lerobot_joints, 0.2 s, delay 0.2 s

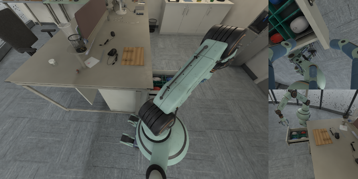R joints 122 56 80 20 62 88, -303 -496 228, 20 6 -98, -73 68 -10, 73, tips 0 -45 147, 38 22 146, -38 22 147. Torso joints 146. Base. Head -69 57. Camera 9 144 845, 20 -51 -84, -93 -36 0
{"j1.pos": 121.5, "j2.pos": 56.1, "j3.pos": 79.6, "j4.pos": 20.0, "j5.pos": 61.5, "j6.pos": 88.3, "grip.pos": 52, "thumb_x.pos": 0.0, "thumb_y.pos": -45.4, "thumb_z.pos": 147.0, "index_x.pos": 38.4, "index_y.pos": 22.5, "index_z.pos": 146.3, "middle_x.pos": -38.3, "middle_y.pos": 21.9, "middle_z.pos": 146.5, "t1.pos": 146.2, "forward.pos": 0.0, "left.pos": 0.0, "turn_left.pos": 0.0, "pan.pos": -68.8, "tilt.pos": 56.7}

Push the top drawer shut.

{"j1.pos": 125.6, "j2.pos": 75.1, "j3.pos": 52.8, "j4.pos": 21.9, "j5.pos": 78.7, "j6.pos": 86.3, "grip.pos": 51, "thumb_x.pos": 0.0, "thumb_y.pos": -45.4, "thumb_z.pos": 147.0, "index_x.pos": 38.2, "index_y.pos": 21.7, "index_z.pos": 146.6, "middle_x.pos": -38.3, "middle_y.pos": 21.8, "middle_z.pos": 146.6, "t1.pos": 146.2, "forward.pos": -0.2, "left.pos": 0.0, "turn_left.pos": 0.0, "pan.pos": -68.7, "tilt.pos": 56.7}
